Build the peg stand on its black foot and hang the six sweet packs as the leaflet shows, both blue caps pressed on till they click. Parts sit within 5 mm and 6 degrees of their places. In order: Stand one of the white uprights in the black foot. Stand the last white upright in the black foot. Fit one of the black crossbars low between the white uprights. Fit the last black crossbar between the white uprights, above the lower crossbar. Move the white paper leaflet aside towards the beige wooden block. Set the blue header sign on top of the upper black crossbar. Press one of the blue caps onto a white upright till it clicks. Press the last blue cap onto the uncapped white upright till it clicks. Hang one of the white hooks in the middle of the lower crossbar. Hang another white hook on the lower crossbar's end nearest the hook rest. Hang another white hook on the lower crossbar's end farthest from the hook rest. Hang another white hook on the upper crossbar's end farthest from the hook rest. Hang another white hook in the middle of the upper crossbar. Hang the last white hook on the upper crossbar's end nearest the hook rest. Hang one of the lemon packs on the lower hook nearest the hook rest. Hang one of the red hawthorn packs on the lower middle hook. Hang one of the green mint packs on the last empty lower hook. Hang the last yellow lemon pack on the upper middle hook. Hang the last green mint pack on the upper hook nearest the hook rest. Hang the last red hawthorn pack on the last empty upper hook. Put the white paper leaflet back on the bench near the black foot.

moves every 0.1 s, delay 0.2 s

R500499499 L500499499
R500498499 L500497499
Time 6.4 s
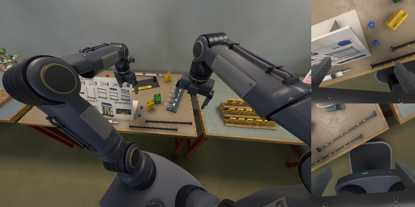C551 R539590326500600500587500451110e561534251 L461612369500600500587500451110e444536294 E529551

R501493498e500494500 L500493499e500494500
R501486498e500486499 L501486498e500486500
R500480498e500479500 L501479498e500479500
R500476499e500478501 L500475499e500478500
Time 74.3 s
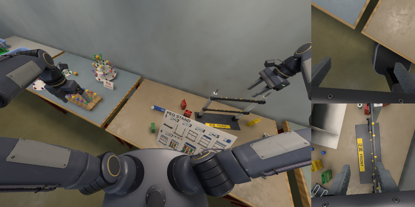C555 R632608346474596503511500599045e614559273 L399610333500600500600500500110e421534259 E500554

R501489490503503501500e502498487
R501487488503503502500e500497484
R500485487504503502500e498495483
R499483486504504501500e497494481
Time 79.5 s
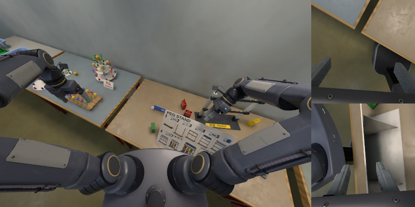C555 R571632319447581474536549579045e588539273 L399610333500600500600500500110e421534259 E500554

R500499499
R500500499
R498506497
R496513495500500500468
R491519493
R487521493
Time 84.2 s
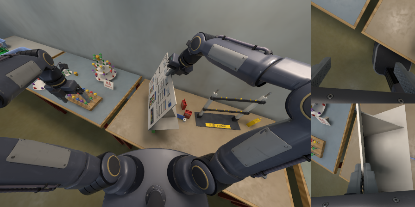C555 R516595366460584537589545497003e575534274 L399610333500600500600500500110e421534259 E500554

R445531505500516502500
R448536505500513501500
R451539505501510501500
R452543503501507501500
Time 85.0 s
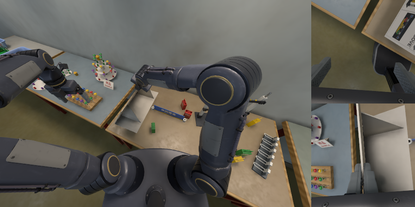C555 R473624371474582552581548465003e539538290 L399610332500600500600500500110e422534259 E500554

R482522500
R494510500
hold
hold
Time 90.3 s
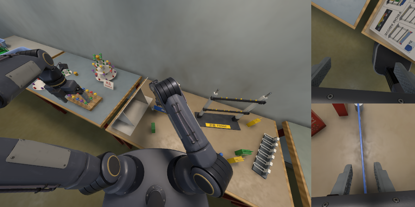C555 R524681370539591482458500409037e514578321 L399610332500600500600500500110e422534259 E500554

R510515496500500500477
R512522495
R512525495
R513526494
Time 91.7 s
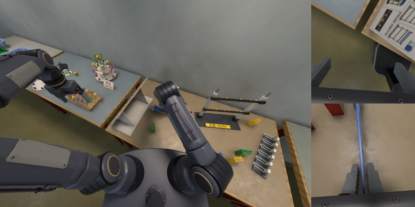C555 R532697366539590482458500409014e515586325 L399610332500600500600500500110e422534259 E500554

hold
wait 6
R501499500
hold
hold
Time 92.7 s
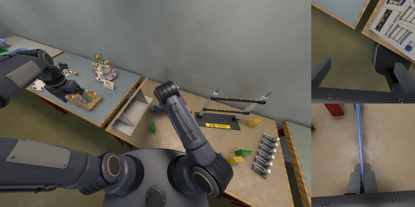C555 R532697366539590482458500409004e515586325 L399610332500600500600500500110e422534259 E500554

R501499499
hold
R501495499
R501490499
R502480498
R506472495500499501500e508476494
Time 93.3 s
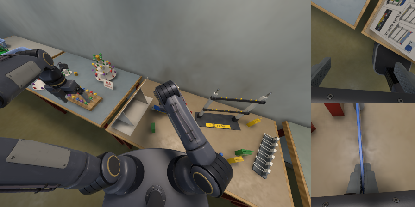C555 R532696366539590482458500409004e515586325 L399610332500600500600500500110e422534259 E500554

R515463488e512465489
R525458481500498500500e515457483
R532455475500497499500
R537452472500497500500
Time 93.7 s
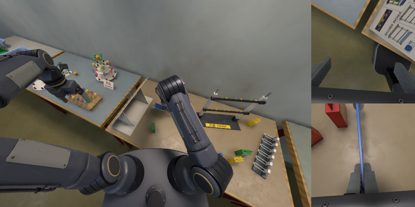C555 R536685363538591483459500409004e518576321 L399611332500600500600500500110e422534259 E500554

R538452471500497500500
R539452472
R539452474499497499500
R540452479499497500500
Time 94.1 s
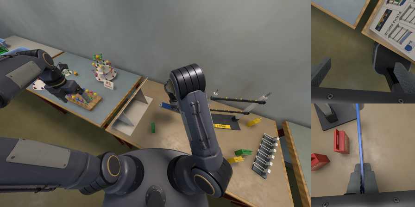C555 R550665352539591485464500407004e526556310 L399611332500600500600500500110e422534259 E500554

R541451483500497500500
R541452488500497500500
R543452493500497499500
R543452498500497499500
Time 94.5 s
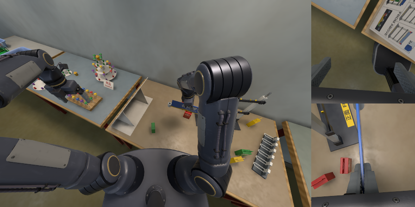C555 R564648345539591487467500406004e539541296 L399611332500600500600500500110e422534259 E500554

R544451503500497499500
R545451506499497500500
R545452508500497500500
R544453509500497499500
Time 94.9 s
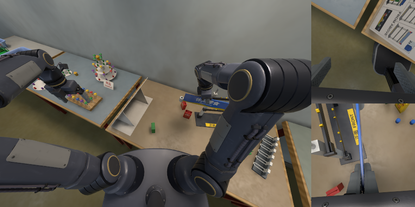C555 R582628344540591489472500404004e552534284 L399611333500600500600500500110e421534259 E500554

R545453509500497499500
R546456509500497500500
R548465510500496500500
R551475511500495499500
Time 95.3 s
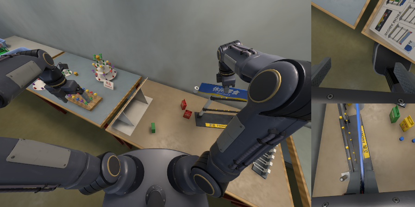C555 R603606349540591490477500403004e560533281 L399610333500600500600500500110e421534259 E500554

R555488512500494499500
R556499512501494499500
R548506510501494499500
R537508508501495499500
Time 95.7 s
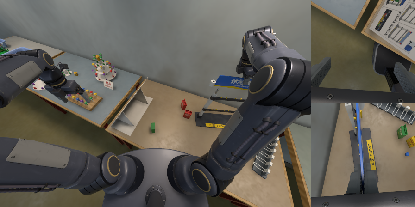C555 R624598353541591493484500401004e566536286 L399610333500600500600500500110e421534259 E500554

R520505504
R506501501500499500500
hold
hold
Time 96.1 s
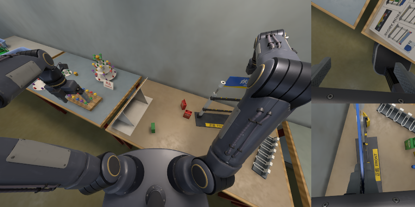C555 R637600356542591496489500401004e570540293 L399610332500600500600500500110e421534259 E500554

hold
R500500499
R499500499
R499500499
hold
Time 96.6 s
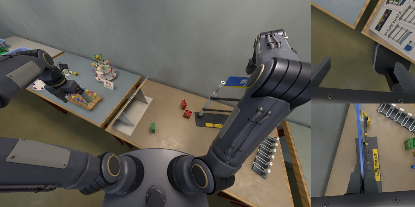C555 R637600356542591495489500401004e570540293 L399610332500600500600500500110e421534259 E500554

hold
R500502499
R500505499501500499500
R499508499
R499510499
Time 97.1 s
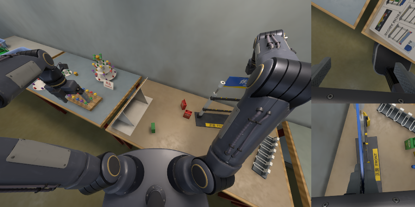C555 R637601357542591495489500401004e570540293 L399610332500600500600500500110e421534259 E500554

R500511499
R500510499
R500511499501500500500
R500514499
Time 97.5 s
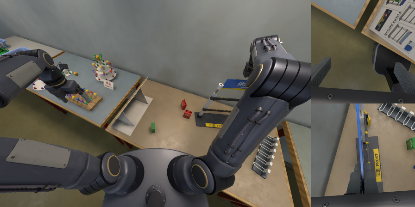C555 R637605357543590496489501401004e570540293 L399610332500600500600500500110e421534259 E500554

R500516499
R500517499
R500513499
R500509498
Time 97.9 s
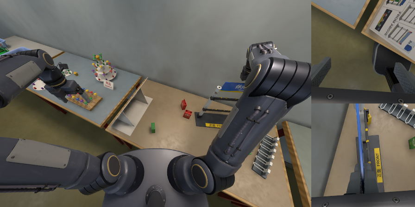C555 R637610357543590497489501401004e570541294 L399610332500600500600500500110e421534259 E500554

R499504499
hold
hold
R500500499
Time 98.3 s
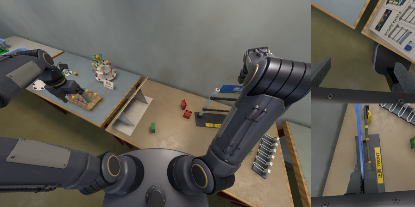C555 R637616357543590497489501401004e570542295 L399610332500600500600500500110e421534259 E500554

R500500499500500500522
hold
hold
hold
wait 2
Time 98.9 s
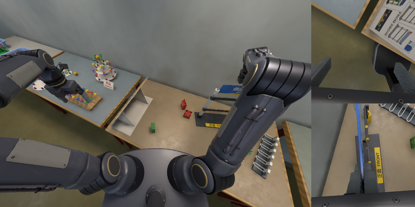C555 R636616357543590496489501401008e570542296 L399610332500600500600500500110e421534259 E500554

hold
R498494499
R495489499
R491479499
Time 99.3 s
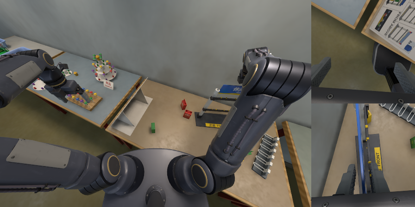C555 R636616357543590496489501401026e570542296 L399610332500600500600500500110e421534259 E500554

R487470498500499501522
R485462492499497502500
R485459483498495504500
R485457473498493507500
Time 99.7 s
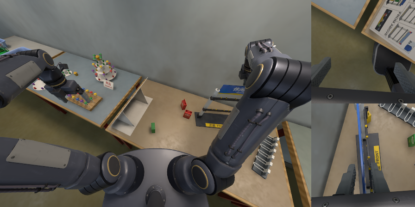C555 R632606356542591497490501400026e569540292 L399610332500600500600500500110e421534259 E500554

R485462465497491509500
R485473458497491509500
R483486455497491508500
R482501453498492507500
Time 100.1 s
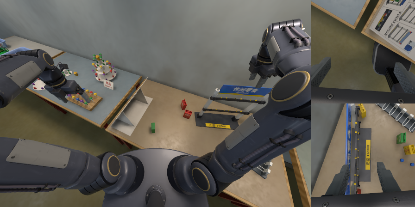C555 R626590345534594498501497400048e571534278 L399610332500600500600500500110e421534259 E500554

R480513450498492507500
R480524448498493507500
R481530450498493506500
R482536452498494506500
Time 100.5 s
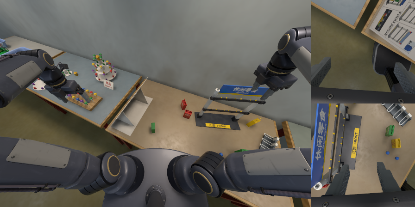C555 R618592326524597499514496401048e581534254 L399610333500600500600500500110e421534260 E500554

R485539455499495506500
R487543459499495505500
R489546461499495505500e510521464
R493549465499495504500e507519470
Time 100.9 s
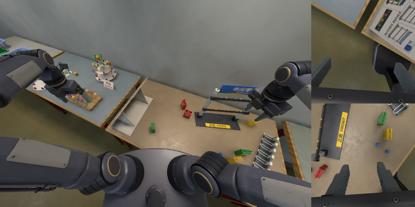C555 R611607307516599500523496403048e592542232 L399610333500600500600500500110e421534260 E500554

R496552468500496504500e505516475
R498554472500496503500e502511483
R499556475500496503500e501506491
R500557476500496503500e502504498
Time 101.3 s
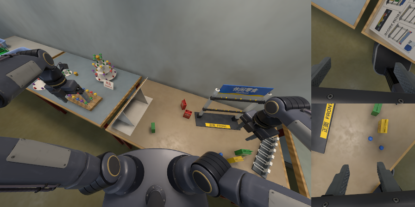C555 R609628293511599500529497404048e596550219 L399610333500600500600500500110e421535260 E500554

R501559476500497503500e506502504
R501559476500497503500e511502510
R501558476500497503500e518507513
R501559475500496503500e527518508
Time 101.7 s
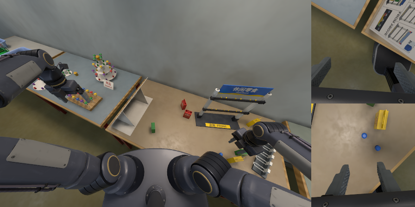C555 R609650285507600500534498406048e597552217 L399610333500600500600500500110e421534260 E500554

R502557476500497502500e533531500
R501555476500497502500e533541492
R501552477499497502500
R500539483499498502500
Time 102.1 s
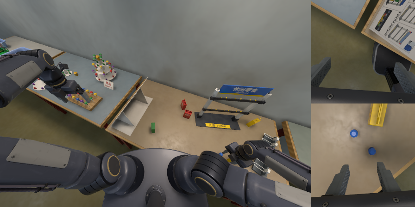C555 R609674275503600501539499408048e607560220 L399610333500600500600500500110e421534260 E500554

R500525488
R501510494500499500500
R500503498
hold
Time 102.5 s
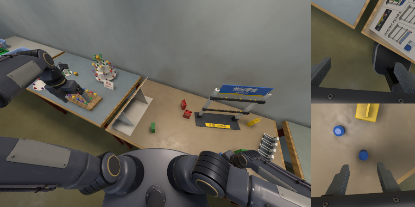C555 R609692268500600500542500409048e616575216 L399610333500600500600500500110e421534260 E500554

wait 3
R500499500
hold
R500499500
hold
R500499500
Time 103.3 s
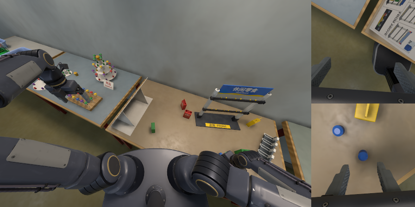C555 R609692268500600500542500409048e617576215 L399610333500600500600500500110e421534260 E500554

hold
R501502500
R502508500
R502516501499501500484
R501522501
R501525500
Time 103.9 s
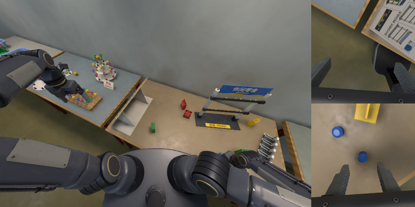C555 R610693268500600500542500409048e618577215 L399610333500600500600500500110e421534260 E500554

R500525499
R500521500
R500514500
R500507500
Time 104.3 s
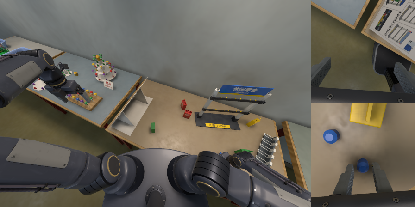C555 R610703268500600499541499409032e622589214 L399610333500600500600500500110e421534260 E500554

hold
hold
R500500499
R500500499500500500468
